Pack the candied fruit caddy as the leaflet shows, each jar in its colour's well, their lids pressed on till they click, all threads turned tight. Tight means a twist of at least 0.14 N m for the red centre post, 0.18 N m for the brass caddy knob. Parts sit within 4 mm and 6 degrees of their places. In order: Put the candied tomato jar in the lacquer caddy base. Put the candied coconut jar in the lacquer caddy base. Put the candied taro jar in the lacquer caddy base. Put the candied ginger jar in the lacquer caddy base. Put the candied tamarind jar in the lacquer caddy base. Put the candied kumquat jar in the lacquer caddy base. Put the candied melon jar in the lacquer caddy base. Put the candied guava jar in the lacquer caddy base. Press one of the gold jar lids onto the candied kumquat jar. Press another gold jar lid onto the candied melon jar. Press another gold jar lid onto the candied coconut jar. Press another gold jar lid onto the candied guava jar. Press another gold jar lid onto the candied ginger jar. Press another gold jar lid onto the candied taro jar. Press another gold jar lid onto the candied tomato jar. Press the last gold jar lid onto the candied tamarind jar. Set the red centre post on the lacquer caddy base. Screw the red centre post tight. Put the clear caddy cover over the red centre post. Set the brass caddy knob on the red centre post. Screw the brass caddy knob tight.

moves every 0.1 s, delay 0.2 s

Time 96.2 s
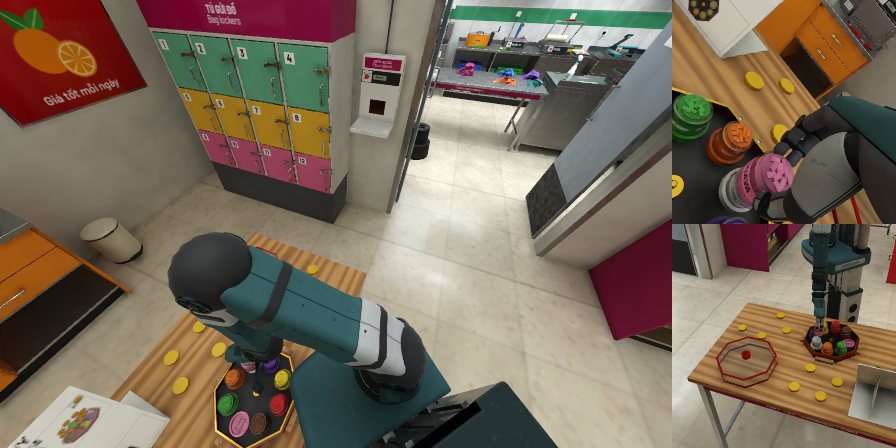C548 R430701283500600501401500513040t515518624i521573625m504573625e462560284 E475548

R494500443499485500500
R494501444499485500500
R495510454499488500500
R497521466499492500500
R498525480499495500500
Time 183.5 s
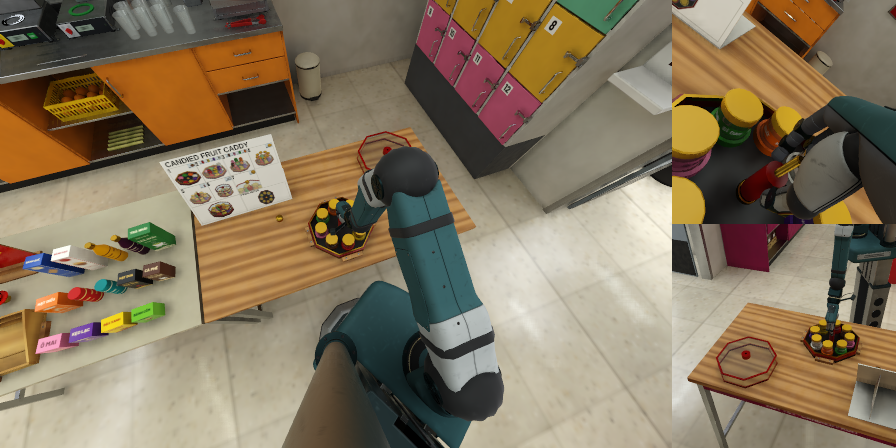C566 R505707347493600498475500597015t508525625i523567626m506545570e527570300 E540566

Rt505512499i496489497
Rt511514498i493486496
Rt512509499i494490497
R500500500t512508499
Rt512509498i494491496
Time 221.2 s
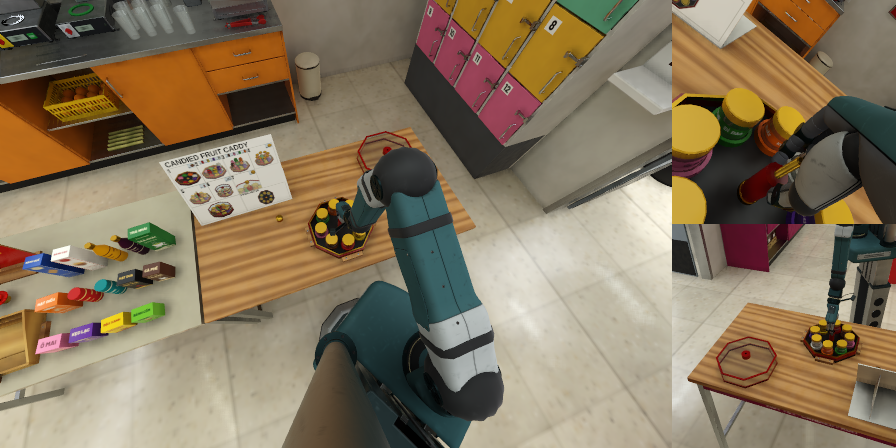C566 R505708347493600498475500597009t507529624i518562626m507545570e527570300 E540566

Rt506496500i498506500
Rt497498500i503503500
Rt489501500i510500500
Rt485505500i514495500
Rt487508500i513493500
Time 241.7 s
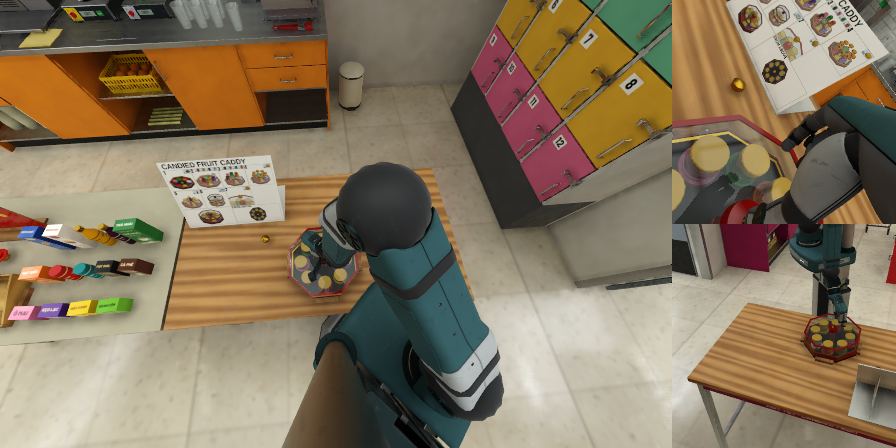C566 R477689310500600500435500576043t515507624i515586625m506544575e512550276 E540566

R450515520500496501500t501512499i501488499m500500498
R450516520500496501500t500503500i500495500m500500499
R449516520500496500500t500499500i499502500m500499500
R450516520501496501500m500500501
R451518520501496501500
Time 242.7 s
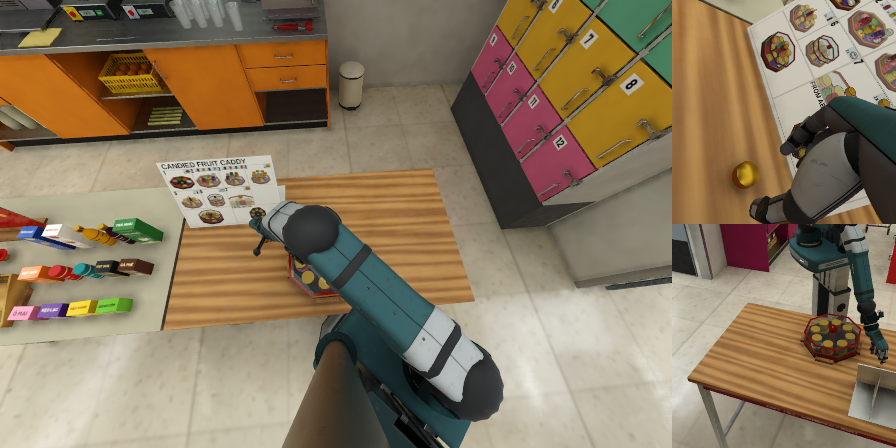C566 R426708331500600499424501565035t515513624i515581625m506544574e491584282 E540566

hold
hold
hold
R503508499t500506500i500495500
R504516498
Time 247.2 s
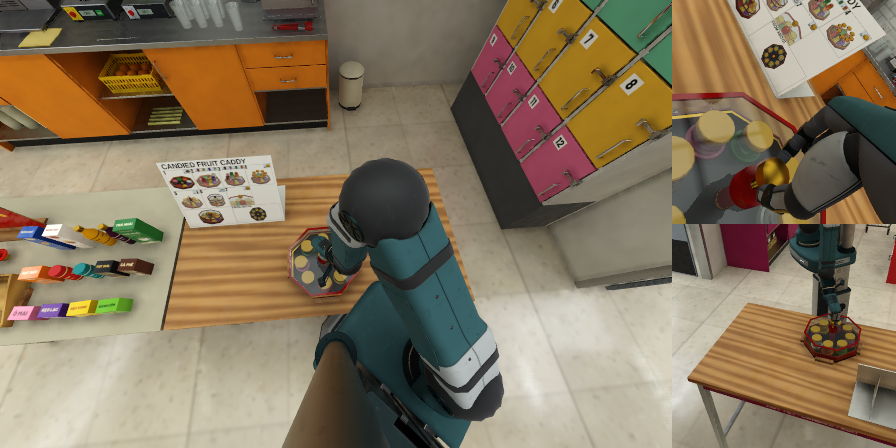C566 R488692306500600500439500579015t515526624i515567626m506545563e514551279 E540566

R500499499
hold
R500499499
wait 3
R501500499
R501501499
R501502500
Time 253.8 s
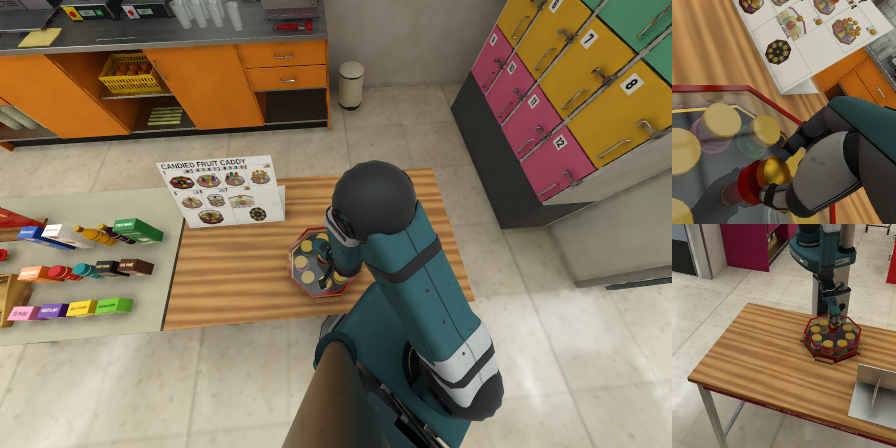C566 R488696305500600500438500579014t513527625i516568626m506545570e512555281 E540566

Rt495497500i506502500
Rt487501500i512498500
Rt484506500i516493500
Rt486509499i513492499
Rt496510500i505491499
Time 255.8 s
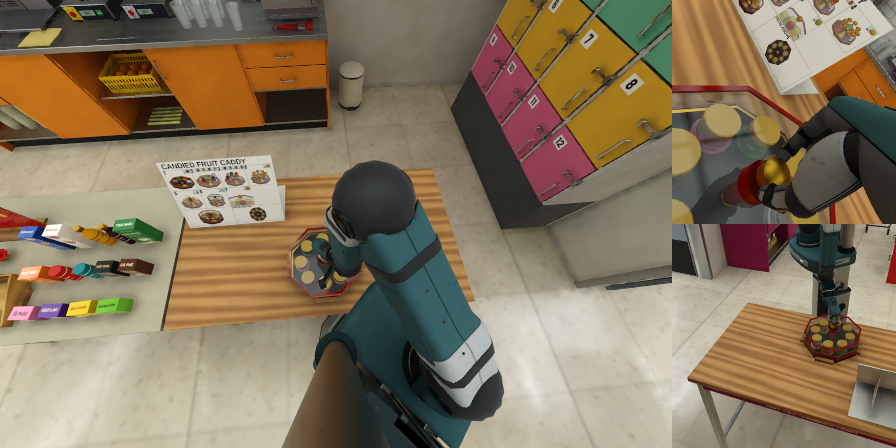C566 R488696305500600500438500579015t514526625i515568626m506545570e512555281 E540566

Rt490500500i509500500
Rt485505500i515495500
Rt485508500i515492500
Rt491509499i508491499
Rt501511499i499490498
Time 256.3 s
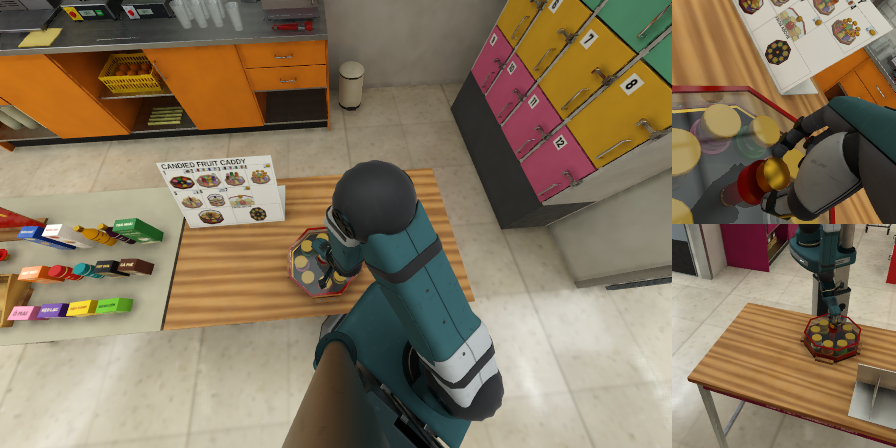C566 R488696305500600500438500579019t505523625i525570626m506545570e512555281 E540566

Rt509514499i493487497
Rt511513499i492487497
Rt512508499i493490497
Rt513508499
Rt513508499i493490496
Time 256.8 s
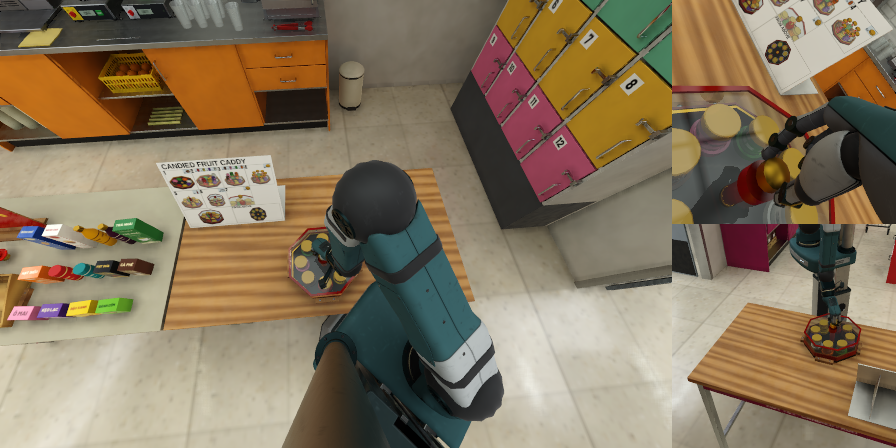C566 R488696305500600500439500579004t499533624i530560626m506545570e512555281 E540566

Rt513510498i493490496
Rt514511497i493490496
Rt514512496i493489495
Rt513513496i494487496
Rt511514496i495486496
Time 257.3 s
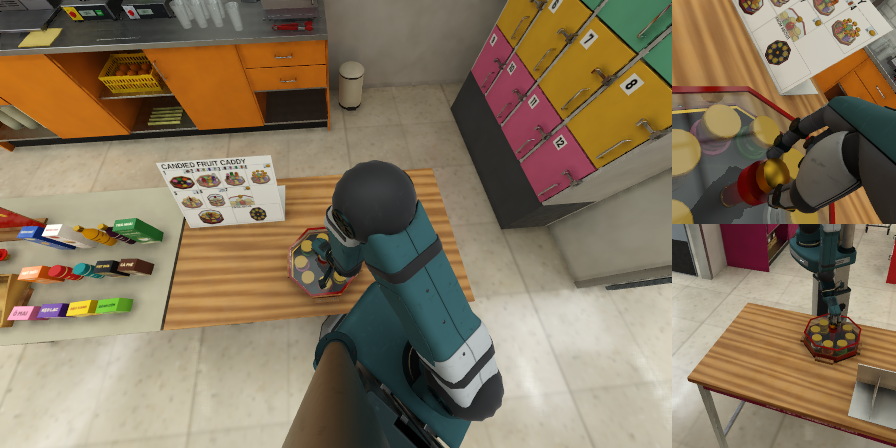C566 R488696305500600500438500579011t505528625i525565626m506545570e512555281 E540566

Rt509515496i497486496
Rt502498500i497502500
Rt501495500i499504500
Rt499495500i502504500
Rt493498499i507501499
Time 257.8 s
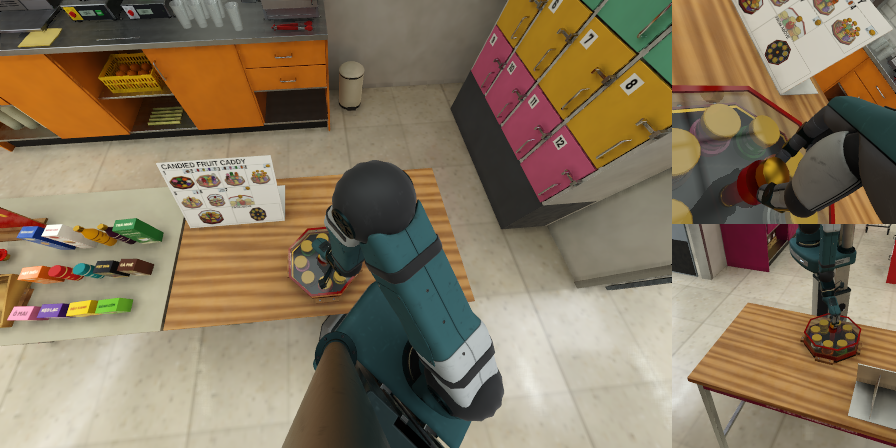C566 R488696305500600500438500579016t515526625i515568626m506545570e512555281 E540566

Rt486503500i513497500
Rt483507500i515493500
Rt488509500i511492500
Rt498510499i503491499
Rt507513499i495488497
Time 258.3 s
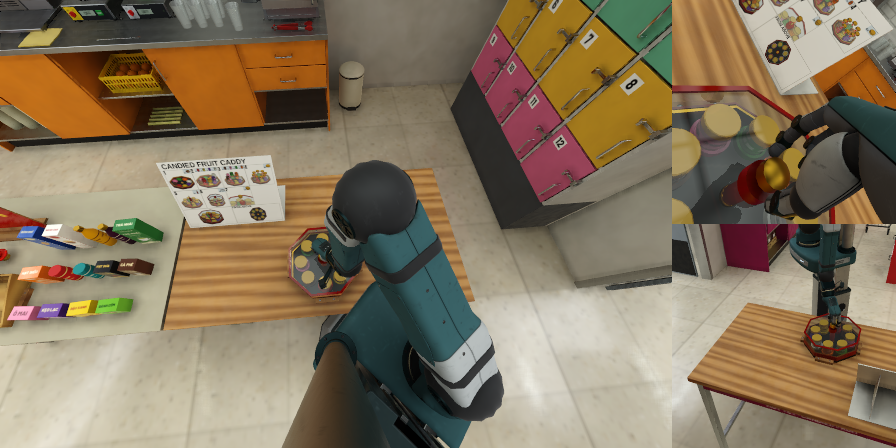C566 R488696305500600500438500579017t501524625i528568626m506545570e512555281 E540566

Rt511514498i492486496
Rt512508500i493490497
Rt512508500
Rt513508499i493490496
Rt513509498i493490496
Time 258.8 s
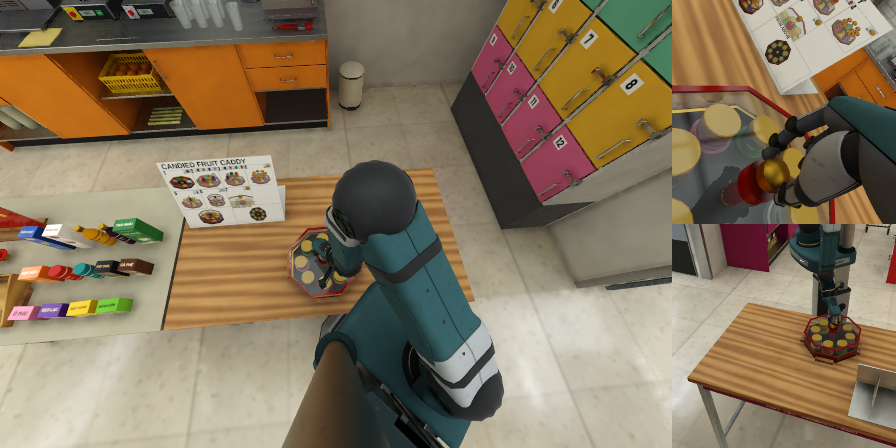C566 R488696305500600500439500579004t500533624i530561625m506545570e512555281 E540566

Rt513510497i492490496
Rt514511497i493489496
Rt513513496i493488496
Rt512514496i494487496
Rt511515496
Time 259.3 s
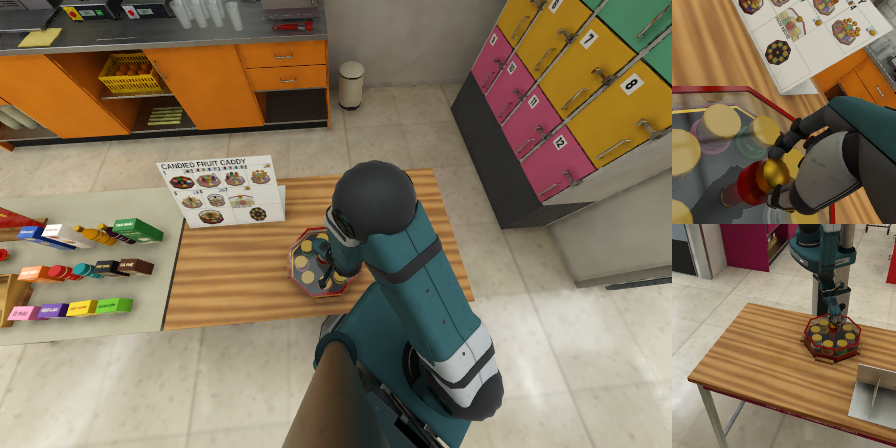C566 R488696305500600500438500579012t506528625i523565626m506545570e512555281 E540566

Rt504499499i497501499
Rt502496499i499504499
Rt500496500i500504500
Rt496497500i504502500
Rt489501500i511499500
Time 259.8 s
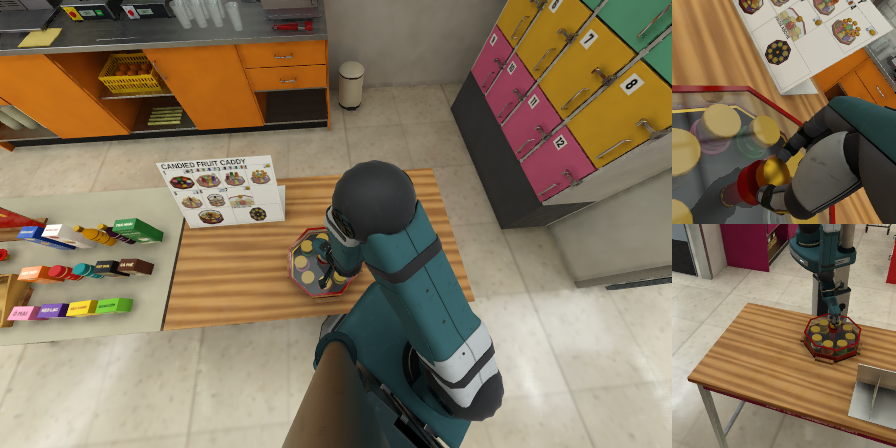C566 R488696305500600500438500579018t515524624i515569626m506545570e512555281 E540566

Rt484506500i515494500
Rt485508500i514492500
Rt493509500i506491500
Rt504512499i498489498
Rt510514499i492486497
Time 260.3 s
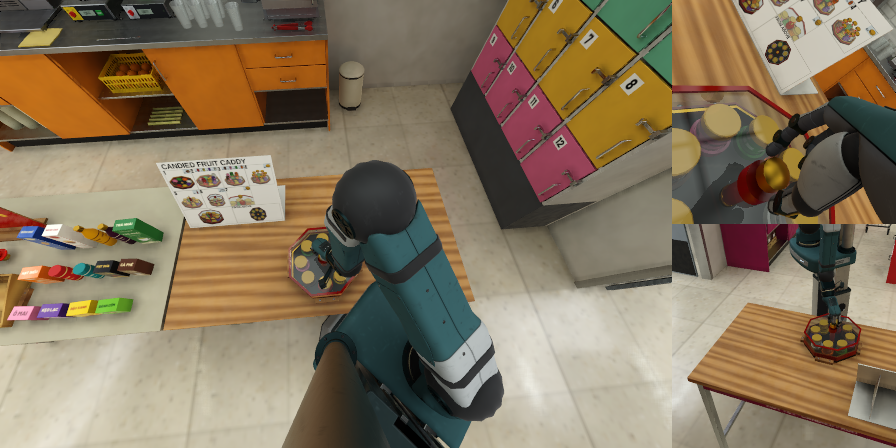C566 R488696305500600500438500579014t499526625i531566626m506545570e512555281 E540566

Rt513509500i493489497
Ri493490497
Rt512508499i493490496
R501501500t512509498i493490496
Rt513510497i493490495
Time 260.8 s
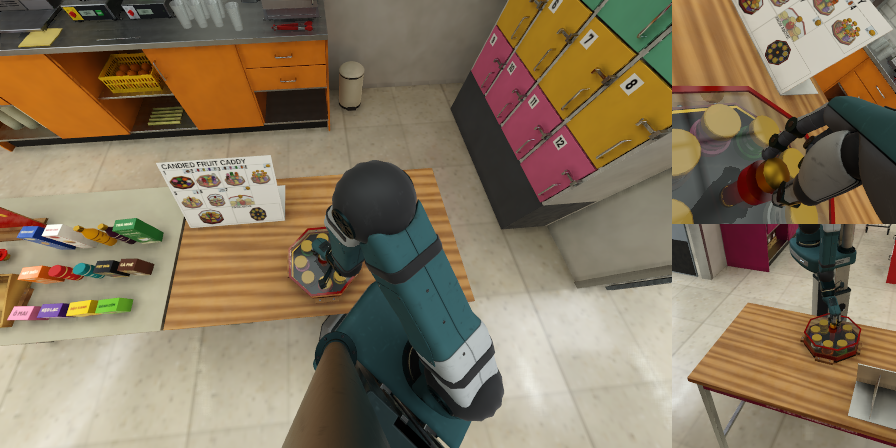C566 R488696305500600500438500579006t501532625i530561626m506545570e512555281 E540566

Rt513511496i492489495
Rt513512496i493488495
Rt512514496i494487496
Ri496486496
Rt504500500i496500500
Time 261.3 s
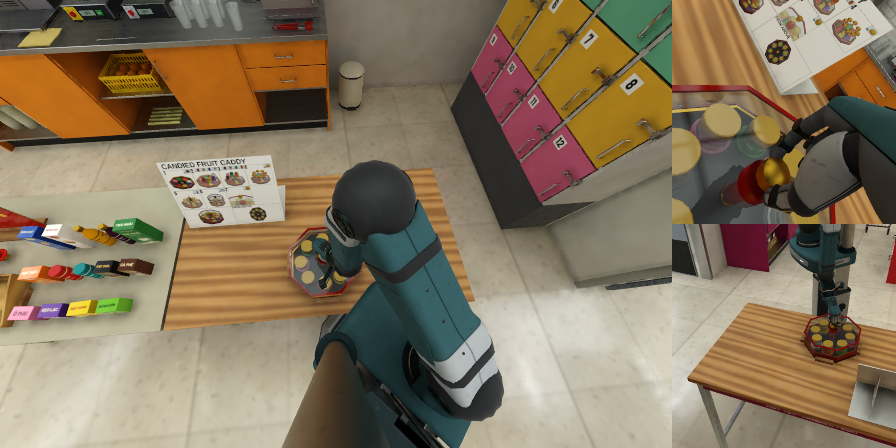C566 R488696305500600500438500579013t509527625i521566626m506545570e512555282 E540566

Rt501497500i498502500
Rt500495500i499504500
Rt498496499i502503499
Rt492499500i508500500
Rt486504500i514496500
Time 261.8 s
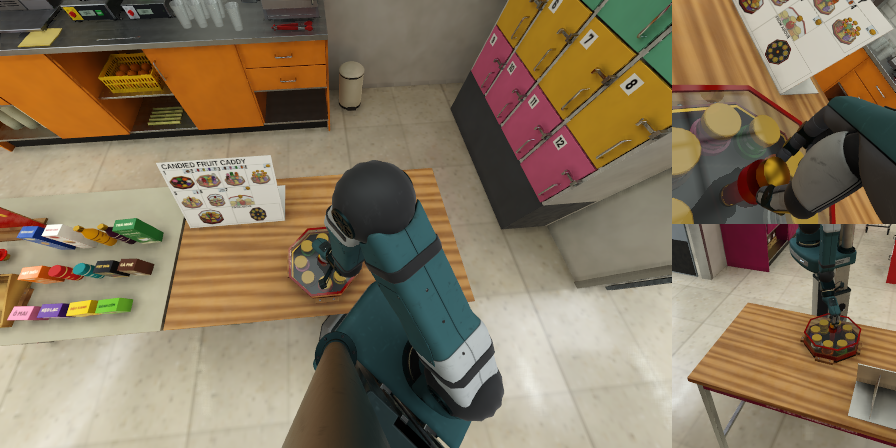C566 R488696305500600500438500579019t515524625i515570626m506545570e512555282 E540566

Rt484508500i515492500
Rt490509500i510492500
Rt499511500i501490499
Rt508513499i494487497
Rt511514498i492486496
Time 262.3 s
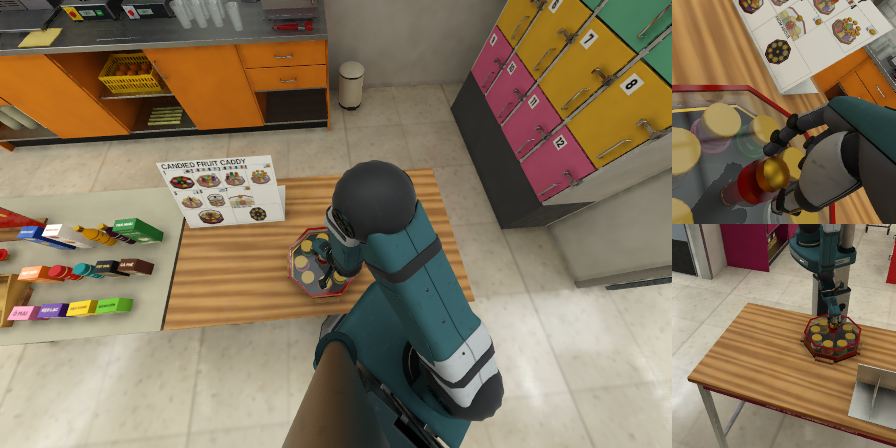C566 R488696305500600500439500579012t497528625i533565626m506545570e512555282 E540566

Rt512508499i493489497
Rt512508499i493490496
Rt513508499i493490496
Rt513509498i493490496
Rt513510497i492489496
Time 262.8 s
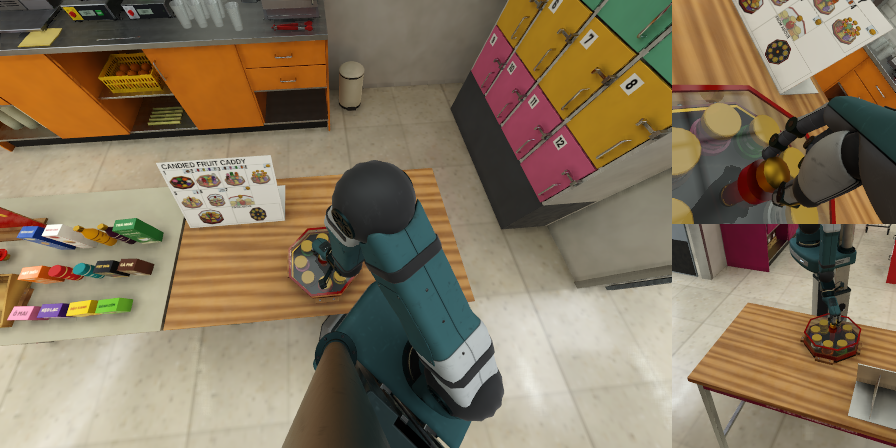C566 R488696305500600500439500579006t501532625i530561626m506545570e512555282 E540566

Rt514511496i492489495
R500499499t513513496i493488495
Rt512514496i495486496
Ri497486496
Rt503498500i497501500
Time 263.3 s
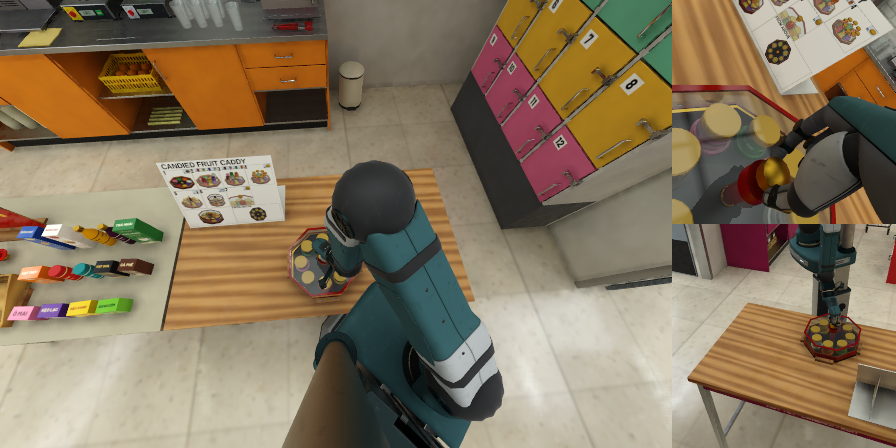C566 R488696305500600500438500579014t510527625i520567626m506545570e512555281 E540566

Rt501495500i499504500
Ri501504500
Rt495498500i506502500
Rt488502500i512498500
R501500501t483506500i515493500
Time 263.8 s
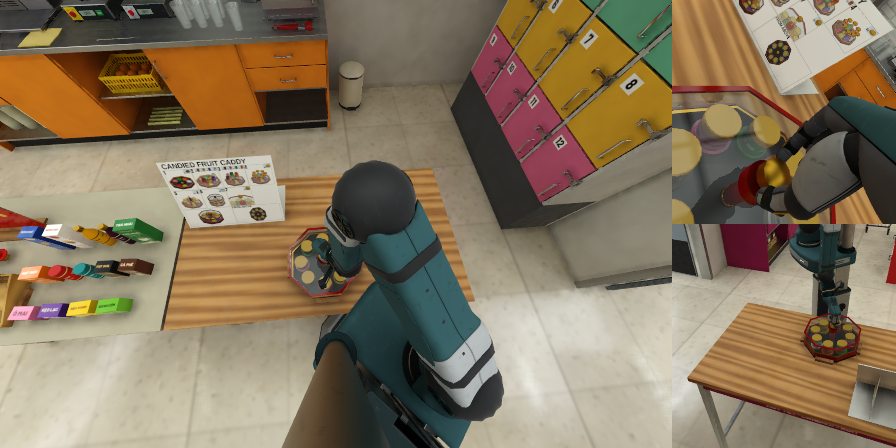C566 R488696305500600500438500579020t515523625i515571626m506545570e512555281 E540566

Rt486508499i513492499
Rt495510499i504491499
Rt505512499i496489498
Rt511514499i492486497
Rt512508500i493489497
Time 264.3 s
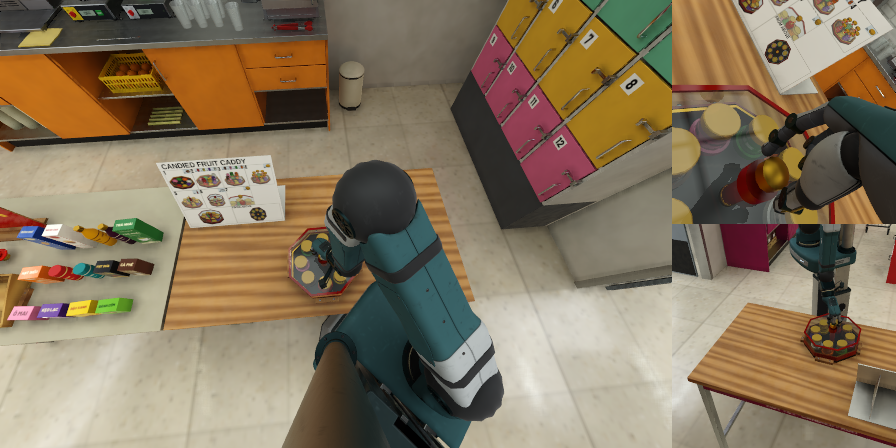C566 R488696305500600500439500579009t497530624i533563625m506545570e512555282 E540566

Rt512508500
Rt512508499i493490496
Rt513509498i493490496
Rt513510497i492489495
Rt514510497i492489496
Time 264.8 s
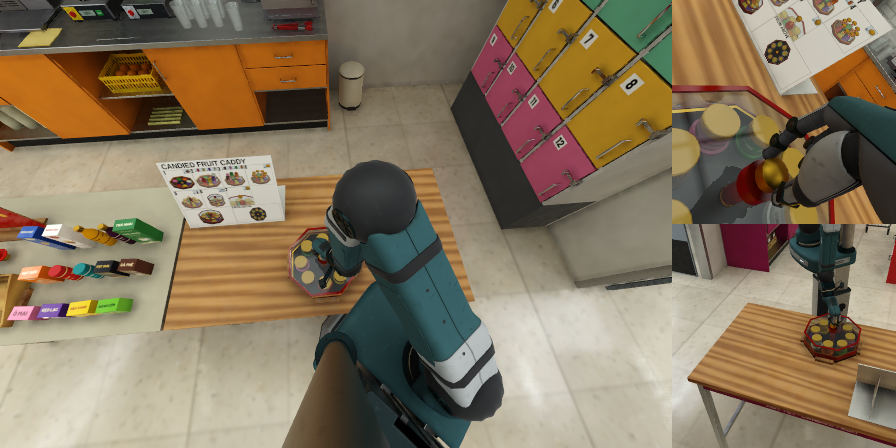C566 R488696305500600500439500579007t501532625i529562626m506545570e512555281 E540566

R500500499t513512496i492488495
R500500499t512513496i494487496
Rt510515496
Rt504499500i498500500
Rt502496500i499503500
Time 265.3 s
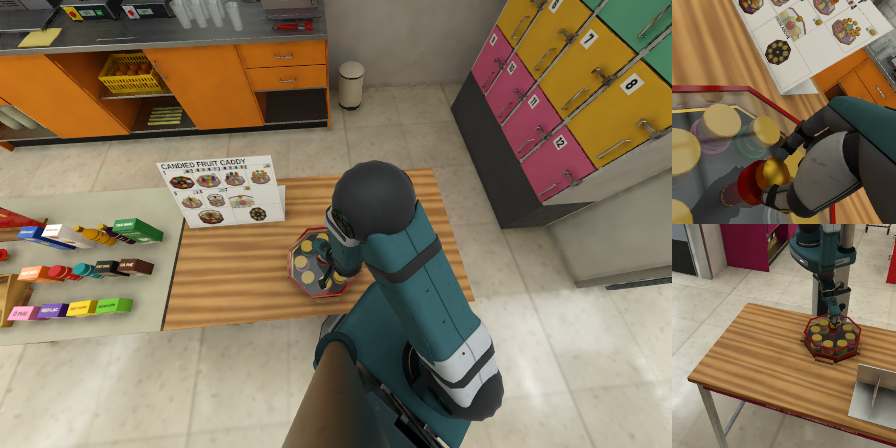C566 R488696305500600500438500579014t511527625i517567626m506545570e512555281 E540566

Rt501495500i499504500
Rt498497500i503503500
Rt490500500i509500500
Rt485505500i515495500
Rt485508499i515492499
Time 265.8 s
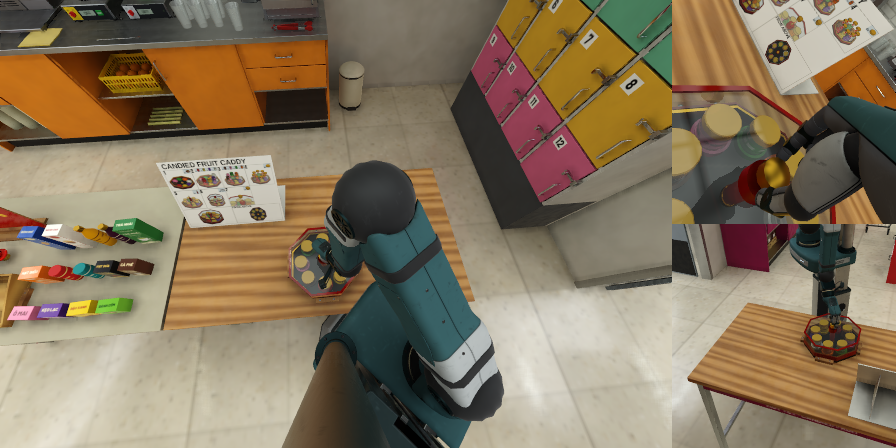C566 R488696305500600500438500579021t514522625i516572626m506545570e512555282 E540566

Rt492509499i508491499
Rt501511500i499490499
Rt509513499i493487497
Rt511513499i492487496
Rt512508500i494490497
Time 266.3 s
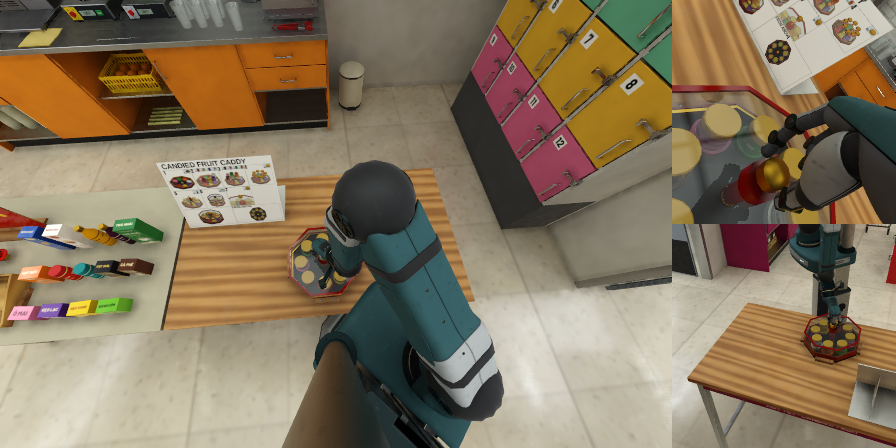C566 R488696305500600500438500579006t498532624i532561625m506545570e512555282 E540566

Rt512508499i493490496
Rt513508498i493490496
Rt513509498i492490496
Rt513511497i492489496
R501500500t513512496i493489495
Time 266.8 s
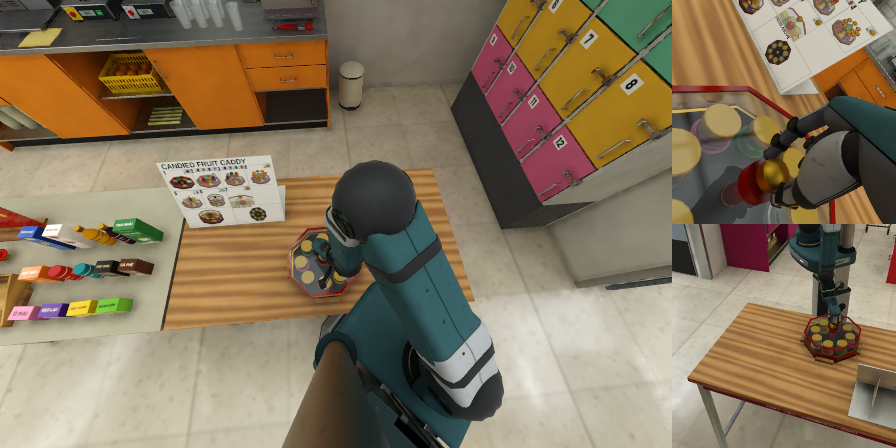C566 R488696305500600500438500579008t502530625i528562626m506545570e512555281 E540566

Rt512514496i494487496
Rt511515496i496486496
hold
Rt502498499i498502499
Rt500495499i499504499
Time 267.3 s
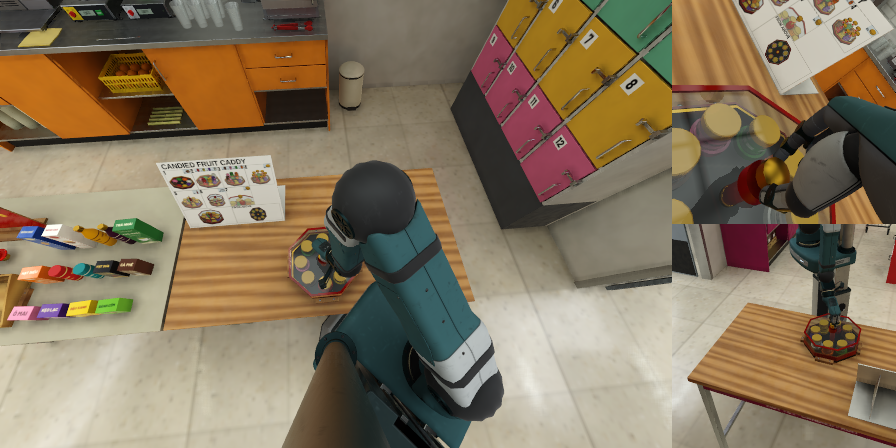C566 R488696305500600500438500579015t514526625i517567626m506545570e512555281 E540566

Rt498495500i501504500
Rt493498500i507501500
R500500500t486503500i513497500
Rt483507500i515493500
Rt488509500i511492500
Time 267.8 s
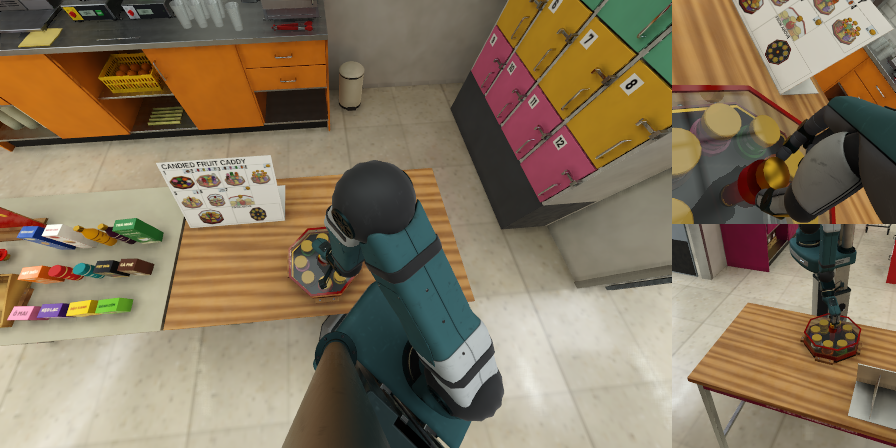C566 R488696305500600500438500579021t513522624i518571626m506545570e512555282 E540566

Rt498510500i503491500
Rt507513499i495488498
Rt511514498i492486496
Rt512509500i493490497
Rt512508499
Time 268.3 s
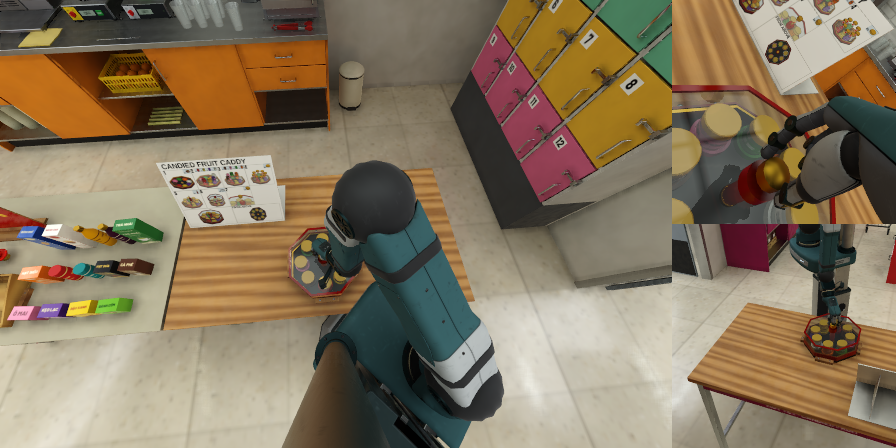C566 R488696305500600500438500579005t499533625i531560626m506545570e512555282 E540566

Rt513508499i493490496
Rt513509498i493490496
R501500500t513510497i492490495
Rt514512496i493489495
Rt513513496i494488496
